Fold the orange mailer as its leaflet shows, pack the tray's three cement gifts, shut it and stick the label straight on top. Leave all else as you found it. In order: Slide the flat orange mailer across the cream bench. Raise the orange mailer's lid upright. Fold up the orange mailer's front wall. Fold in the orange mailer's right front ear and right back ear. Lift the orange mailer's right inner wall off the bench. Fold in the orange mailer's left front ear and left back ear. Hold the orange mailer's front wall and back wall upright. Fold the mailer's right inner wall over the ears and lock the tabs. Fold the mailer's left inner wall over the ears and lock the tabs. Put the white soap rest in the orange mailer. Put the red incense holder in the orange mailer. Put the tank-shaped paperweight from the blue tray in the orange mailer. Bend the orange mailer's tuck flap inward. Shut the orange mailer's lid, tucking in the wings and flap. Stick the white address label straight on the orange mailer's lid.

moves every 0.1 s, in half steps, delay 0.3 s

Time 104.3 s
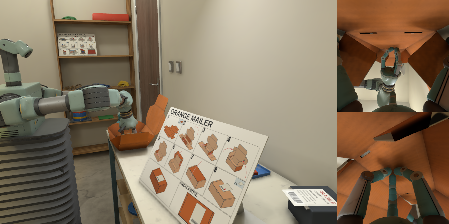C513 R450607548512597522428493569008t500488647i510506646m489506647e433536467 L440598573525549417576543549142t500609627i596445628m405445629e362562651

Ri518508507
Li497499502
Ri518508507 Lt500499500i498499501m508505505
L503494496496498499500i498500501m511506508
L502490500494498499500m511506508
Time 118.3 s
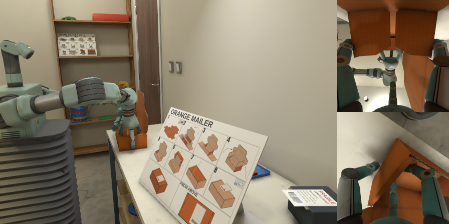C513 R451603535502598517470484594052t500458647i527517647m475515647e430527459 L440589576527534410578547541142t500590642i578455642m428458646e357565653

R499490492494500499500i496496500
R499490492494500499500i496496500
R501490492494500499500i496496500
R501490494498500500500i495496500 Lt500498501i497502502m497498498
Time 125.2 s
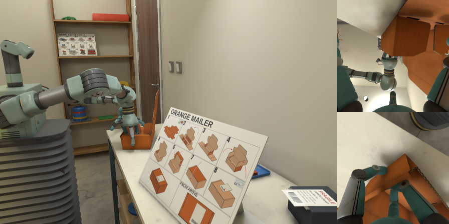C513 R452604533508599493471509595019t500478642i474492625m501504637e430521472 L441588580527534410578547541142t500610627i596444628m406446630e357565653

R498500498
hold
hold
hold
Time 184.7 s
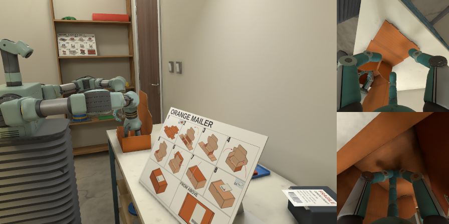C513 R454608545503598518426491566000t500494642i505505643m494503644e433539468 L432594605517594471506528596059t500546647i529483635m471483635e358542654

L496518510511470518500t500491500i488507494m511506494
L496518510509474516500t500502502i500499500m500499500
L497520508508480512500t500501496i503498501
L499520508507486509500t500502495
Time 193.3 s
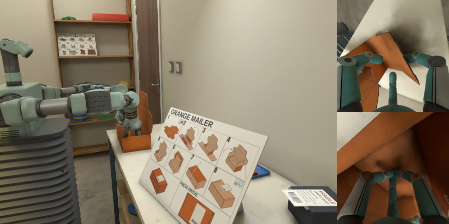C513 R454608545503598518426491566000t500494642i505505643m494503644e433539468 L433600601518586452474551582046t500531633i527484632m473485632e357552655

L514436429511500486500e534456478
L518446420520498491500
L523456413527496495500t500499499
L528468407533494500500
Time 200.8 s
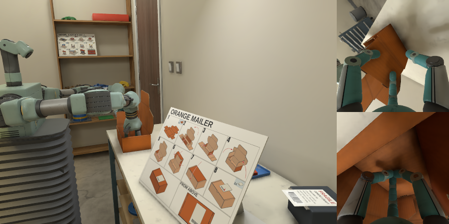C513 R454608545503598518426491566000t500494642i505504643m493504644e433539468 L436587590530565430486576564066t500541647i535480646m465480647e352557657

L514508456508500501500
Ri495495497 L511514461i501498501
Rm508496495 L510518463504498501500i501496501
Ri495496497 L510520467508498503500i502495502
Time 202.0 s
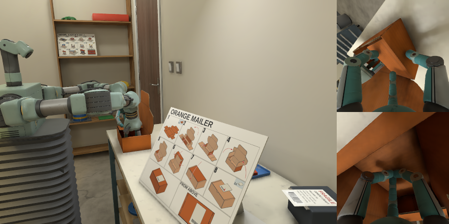C513 R454608545503598518426491566000t500494642i505504643m493504644e433539468 L441592573526582449480557580068t500541647i536476647m465480647e370549647

Li499503499
Ri495495497
Li498503500
Li498503500
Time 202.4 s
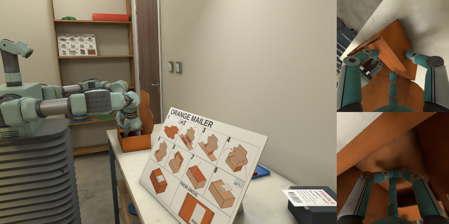C513 R454608545503598518426491566000t500494642i505504643m493504644e433539468 L442593572524586455477550584068t500541647i538478647m465480647e373545644

Rm508496495
L500504500506500501500t500491500i493505500m507504500
L502514500515498505500t500488500i490506500m510506500
L504522501525498510500t500500499i490506500m510506500
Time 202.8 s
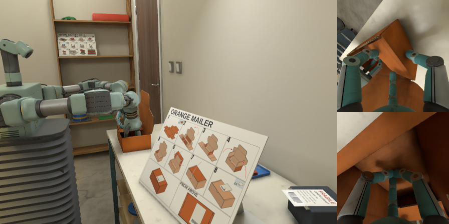C513 R454608545503598518426491566000t500494642i505504643m493504644e433539468 L442593572524586455477550584068t500541647i537478646m465480647e373545644

Rm509495495 L506526499528498513500i490507500m510506500
L506528499530498513500t500505500i490508500m511506500
L506530501532496512500i490508500m511506500
L506528501532496512500i489508499
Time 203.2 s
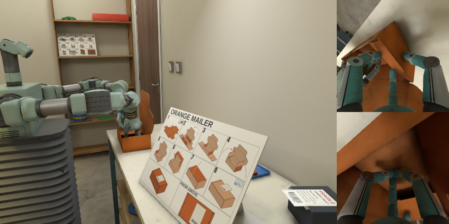C513 R454608545503598518426491566000t500494642i505504643m493504644e433539468 L442596573521590463475542587052t500536647i530481647m474485647e375543641

L506528501532496514500i488508499m498500499
L506522503525498510500t500494498i494505496m506505496
L503514507515498507500t500482495i483511489m519512488
L502506511508500503500t500471489i474517478m531519477
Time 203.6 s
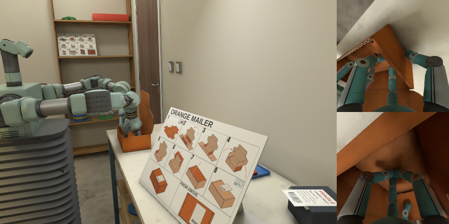C513 R454608545503598518426490566000t500494642i505504643m493504644e433539468 L443601573515597480471523593038t500540647i519488647m484489647e382539634

Rm508496495 L502502511502500502500t500475490i474517479m529518478
L502500513t500477491i479516483m523517481
L504500515500500502500i479516483
L503500517t500478490i478516482m523518480
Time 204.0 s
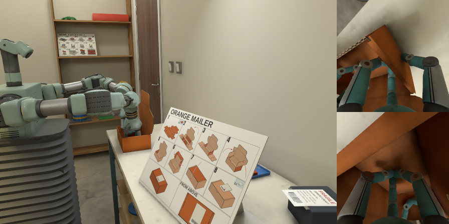C513 R454608545503598518426490566000t500494642i505504643m493504644e433539468 L444603574511599489470514594014t500527644i506493641m495493641e386536628

L505502517t500478490i477517481m524519479
L505500515500500502500t500478489
L505500515498500502500t500478489i476518480m524520478
L505500515496500501500t500478489m524520477
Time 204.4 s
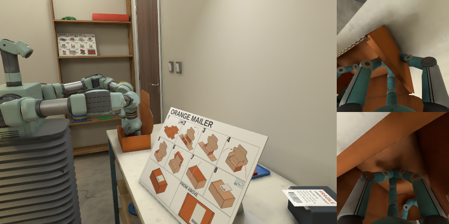C513 R454608545503598518426490566000t500494642i505505643m493504644e433539468 L444603575510599488470514594014t500526644i507492642m496492642e386536628

L505498515496500499500
Rt500500501i496495498m508495496 L504498511496500499500i475518479m524520477
L505496509496500499500t500478489
L503496507496500499500t500478489
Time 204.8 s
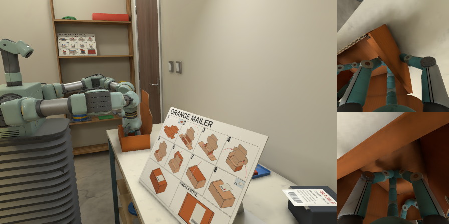C513 R454608546503598518425490566000t500495642i504505643m493504644e433539468 L445603576509599486470516594013t500525644i507492643m497492643e386537629

hold
Lt500478489m525516478
Ri497495498m507496496
hold
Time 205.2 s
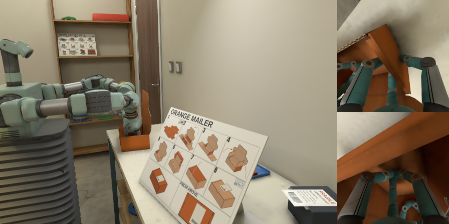C513 R453608546503598518426490566000t500495642i504506643m493504645e433539468 L445603577509598484470518593008t500523644i507497642m497497642e385538630

Rt500499501 Li474513479
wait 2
L502498500498500502500
L502500500497500506500m525516477
Rt500501501i496495498m508495496 L502504500496500511500
L502508500496500513500
L504512501497500516500
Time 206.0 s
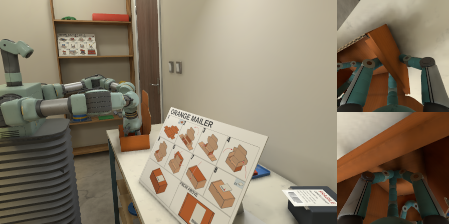C513 R453608546503598518426490566000t500495642i504506643m493504644e433539468 L445603577509598483469519593007t500523644i507498642m498497642e385538630

L504514501495500515500
Rt500499501i498495499m506496497 L502516500495500515500
Rt500498501i499496499m505497497 L502518500496500511500
Rt500497502i500496500m504497498 Lm524516478
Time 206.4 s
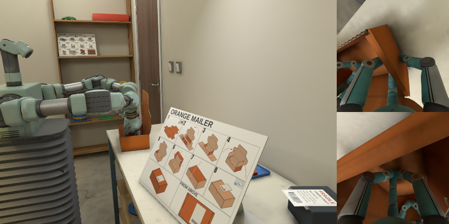C513 R454608546503598518426490566000t500495642i504506643m493505645e433539468 L446603577501598481468518593007t500523644i508498642m498497642e387538628

Ri500497500m504498498
Rt500498502i499496500m505497498
Rt500499501i498496499m506496497
Lm524516478
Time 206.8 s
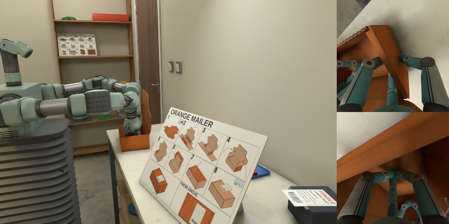C513 R453608546503598518426490566000t500495642i504506643m492504645e433539468 L446603578496598480466518593007t500523644i508498642m498497642e388539625

hold
R497514493t500505498i491492494m513492492
R497502493t500512493i482487486m523487483 L500514500
R497484493t500516490i477484480m527484477 L500512500
R497462493m526485478 L500510500
R494434497501502496500i478485481m525486479 L500508500
R489414502503506492500t500495504i504500504m498502502 L500506500i473513479
R485402504504510489500t500499501i498497499m506498497
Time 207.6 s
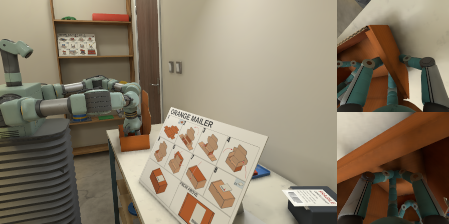C513 R453608545503598518426490566000t500495642i504505643m494503644e433539468 L446603578495598480466517593007t500522643i508498642m498497642e388539625

R483398505504512487500t500509495i487490490m517491488
R476406510507514485500t500499500i499498499m503500499
R466420519510514488500t500506497i491494495m511495494
R454444531516518493500t500501500i497498499m504499498 Lt500480490
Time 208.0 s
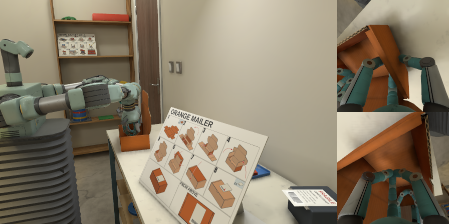C513 R452596545507598519427492568000t500492645i506505645m492503645e432531466 L446603578495598480466517593006t500522643i508499642m498498642e388538625

R442466541519520497500t500499501i499499500m502500499e497488506
R435482550525520498500t500498502i503501502m499502502
R430490553526522501500t500499501i499499500m502500500 Li473511479m525513478
R439494546522518500500t500499501i502501501m500501501
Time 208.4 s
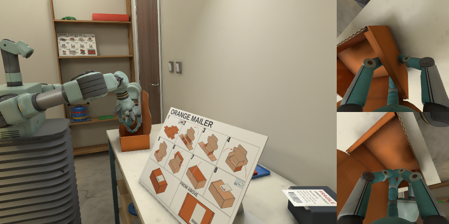C513 R448582548515596523433493574000t500492644i506504645m493503645e430523465 L446603578495598480466517593004t500521643i508500642m498500641e388538625

R461496528514512500500t500500501
hold
hold
hold
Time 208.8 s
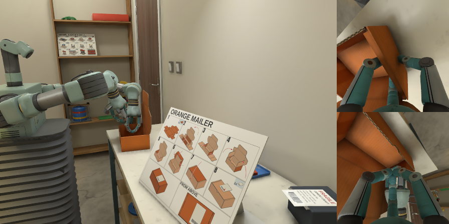C513 R437580557520592534442483580002t500490646i507504646m492504646e430524467 L446603578495598480466517593004t500520643i508500642m498500642e388538626

hold
L498498500500500500500
hold
Lm525514477
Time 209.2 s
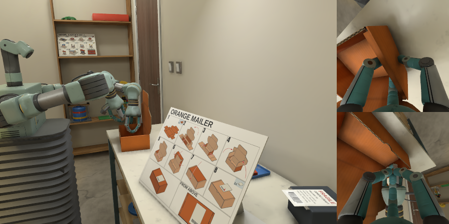C513 R435580558520591536444481581003t500490647i508505646m492504647e430524467 L446603578495598480466517593004t500520643i508500642m498500642e388538626

Li472512478
Lt500481490
R491496505502502498500 L498500498
R472496520508508499500 L496502497498502500500
R457496537514512498500 L497504495496502499500
R453502547516512501500
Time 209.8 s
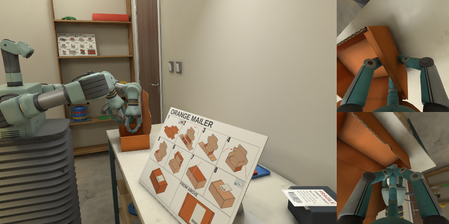C513 R435580558520591536444481581003t500490647i508505646m492504647e430524467 L446603578495598481466517593003t500520643i508500642m498500642e388538625

R463506550514510500500
R477514549
R490518547
R498520546
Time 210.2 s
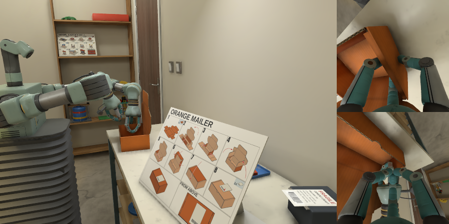C513 R430580563523589540448476582003t500490647i508505646m492504647e431525471 L446603578495598480467518593004t500520643i507500642m498500642e388539626

R501518543
R500516536
R499512526
R500506514
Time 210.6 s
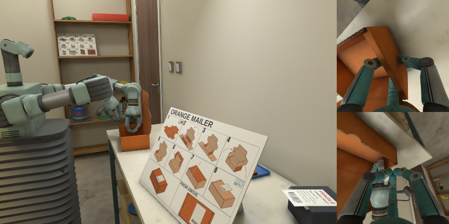C513 R427582572524587543451473583003t500490647i508505646m492504647e431528479 L446603578495598479467518593003t500520643i507500642m498500642e388539626

R499502506
hold
hold
hold
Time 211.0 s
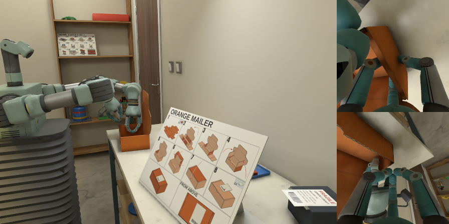C513 R428585577524587543451473583003t500490647i508505646m492504647e431530484 L446603578495598479467518593003t500520643i507500642m498500642e388539626

R500502498
R502508498
R504516501500502500500 L497502495
R504522501
R502522500
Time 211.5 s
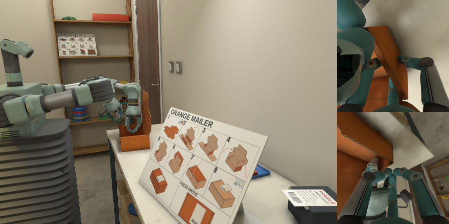C513 R428586577524587543450473583003t500490647i508505646m492504647e431530484 L446603578495598479467518593003t500520643i507500642m498500642e388539626

R500520498
R500520498
R498520498t500497501
Rt500495502i500499500
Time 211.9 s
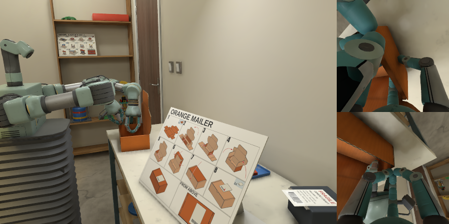C513 R429589578524587543451473583002t500492646i508505646m492505647e431533485 L446603578495598479467518593004t500520643i507500642m498500642e388539626

Rt500494503
Rt500492504
Rt500491505
Rt500490505
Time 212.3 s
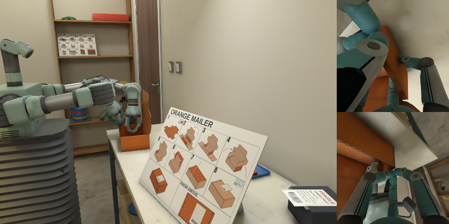C513 R429590578525587543451473583001t500495644i509506647m492506647e432534485 L446603578495598479467518593004t500520643i507500642m498500642e388539626

Rt500489506
Rt500488506 Lt500490496i485506491m514508490
Rt500487506 Lt500501500i499500500m501500500
Rt500487506 Lt500501500i501500500m499499500
Rt500486507 Lt500502500i502499500m498499500
Rt500485507 Lt500502500m498499499
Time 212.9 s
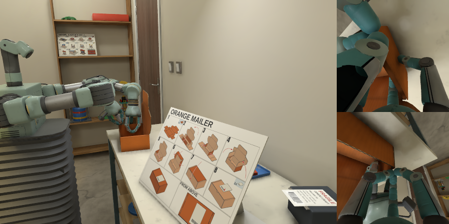C513 R429589578525587543451473583001t500495644i509506647m492506647e432534485 L446603578495598479467518593004t500520643i508500643m497499643e388539626

Rt500484507 Li501499499
Rt500483507
hold
Rt500482507
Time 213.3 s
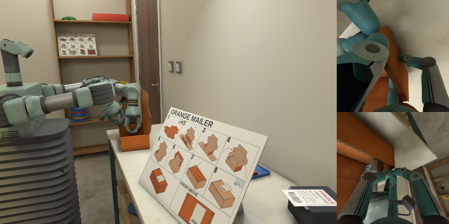C513 R429589578525587543451473583002t500494645i509506647m492506647e432534485 L446604578495598479467518593010t500524643i510499643m495498643e388539626

Rt500482507 L500496498
Rt500481507
Rt500481507
Rt500480507
Lt500499499
Rt500480508
hold
R501516496
R501508496t500480507
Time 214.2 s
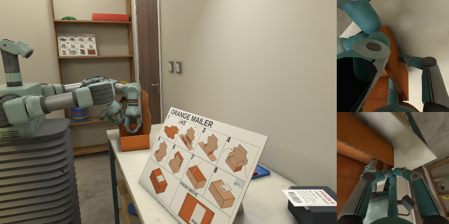C513 R428589578525587543451473583002t500492646i509505647m492505647e432533485 L446604577495598479467518593011t500524643i511498643m494497643e388539626

R501494494e498490498
R501476484
R499460471
R497452447t500488503 Lt500498500
R494450428t500501500 Lt500496500i500502500
R505458416491500505500t500513496 Lt500495500
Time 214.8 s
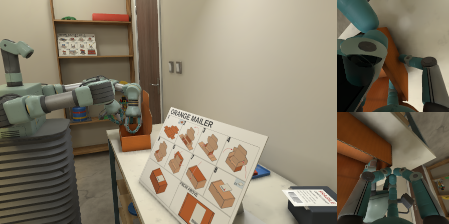C513 R428588578524587543451473583007t500485649i509505647m492505647e431531485 L446604577495598479467519593011t500523642i510497643m494496643e388539626

R523468415480498511500t500515495 Lt500495500i500503500
R545476416467498517500t500511496 L496498499501500494500
R563484420460498521500 L496498499502500488500t500495499
R571486421453496524500t500502499 L494498499505500485500i501505499
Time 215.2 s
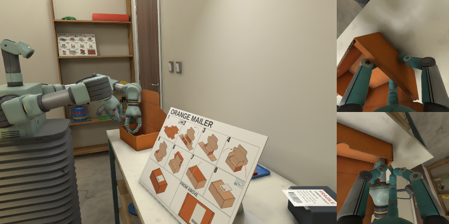C513 R429581568524588542451474583011t500479651i509505647m492505647e431526475 L446604577495598479467518593010t500522643i510496643m494497643e388539626

R570488423453496526500 L496498499505500483500t500496498
R561488431457496523500 L496498499505500483500t500496498
R548490445466498519500 L496498499503500484500i501506498
R530492467480498511500 L496498497502500488500t500495497i501507498
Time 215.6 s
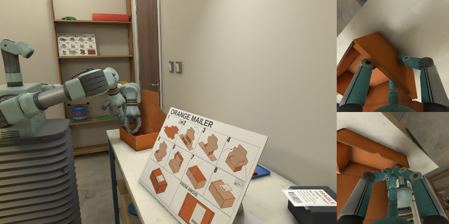C513 R438578553513597522452486587004t500490647i509505647m492505647e429520470 L446604577500598480468519593009t500520644i510496644m494497643e387539628

hold
hold
R498498498498500500500 Li501507499
Lt500494497
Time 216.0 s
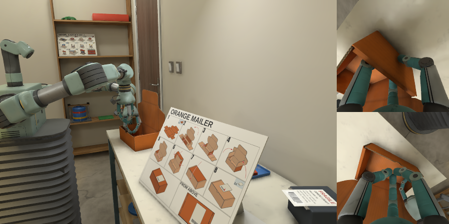C513 R447577543501600502452499588003t500490647i509505647m492505647e428516473 L446604577509598482469520593009t500521644i510496643m494497643e385539631

hold
Li501507498
L496498499
Lt500494497i501508498
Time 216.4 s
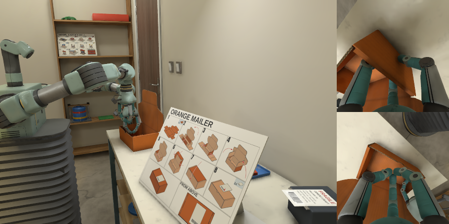C513 R447577542500600500452500588003t500490647i509505647m492505647e427515474 L446604577510598482470520593009t500521643i510497643m494497643e384539631

L494496499
Lt500493497i501508498
hold
hold
